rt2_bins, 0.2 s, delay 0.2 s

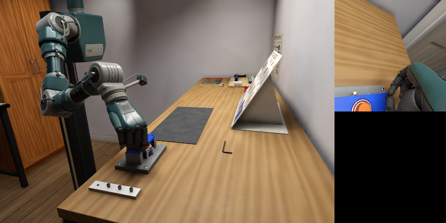R 565 -448 55, 0 0 -100, 85 -53 0, 0, tips 16 37 107, 19 53 108, 7 45 63, -11 43 56, -22 42 51. Base. Camera 832 -896 318, -35 89 -30, 94 35 -6

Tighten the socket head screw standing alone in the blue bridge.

0 128 127 130 128 128 128 255 128 128 128 128 128 128 128 128 128 128 128 128 128 128 128 128 128 128
